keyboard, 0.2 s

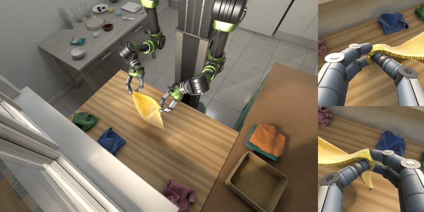R -197 747 563, -22 59 -78, -98 -13 17, 0, tips 0 -6 142, 12 6 144, -12 6 144. L -34 748 447, -66 59 -46, -49 13 87, 0, tips 0 7 146, 12 -6 148, -12 -4 148. Base. Camera 1833, -6 85 53, 100 7 0

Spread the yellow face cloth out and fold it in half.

-
